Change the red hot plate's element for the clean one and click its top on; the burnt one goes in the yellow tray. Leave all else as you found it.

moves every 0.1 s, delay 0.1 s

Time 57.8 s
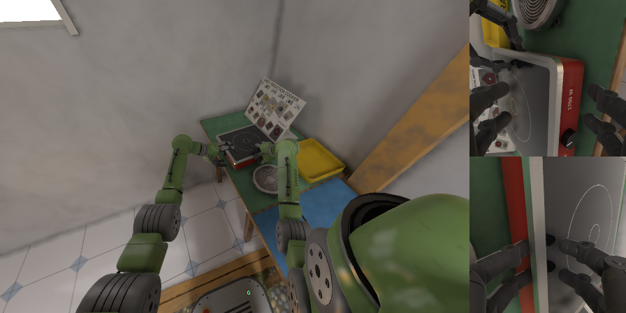C546 R532650400468571563468429563028t518476647i518520646m482520646r482477647e545630288 L494646391571561535445579472081t518549647i518451647m482451646r482549646e448608291 E480546

L514504506
Rt500502499i500499500m500499500r500502499 L507502503
L502500500
hold
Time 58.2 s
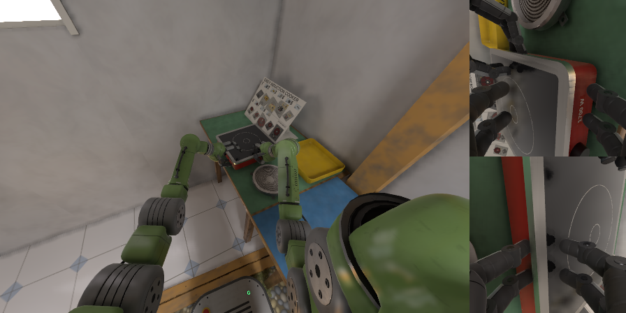C546 R532650400468571563468430563027t518477647i518520646m482520646r482478647e545630288 L499648393571562535445579472081t518549647i518451647m482451646r482549646e452605294 E480546

Ri500498500m500498500r500502500
Rt500502500
R499498500 L501498500
R498499501t500503499i500498499m500498499r500503499 L502498502
Rt500508497i500491497m500491497r500511496 L503499502
Rt500514495i500482493m500482493r500520492 L503500501
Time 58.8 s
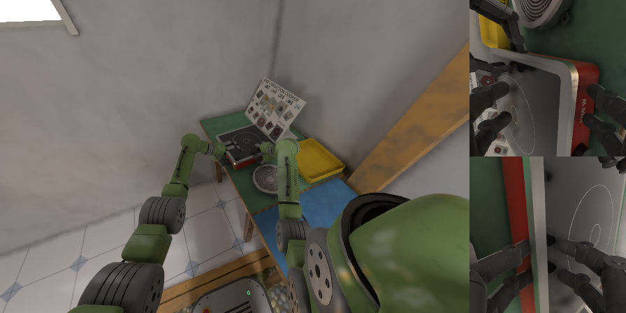C546 R532650401468571563468430564024t518478647i518518646m482518646r482478647e545630288 L500648394571562535445579472081t518549647i518451647m482451646r482549646e452605295 E480546

Rt500518493i500478490m500478490r500526489 L503500501
Rt500515494i500483492m500483492r500523490 L502500501
Rt500516494i500484493m500484493r500524490 L501501500
R498498500t500516493 L502501500
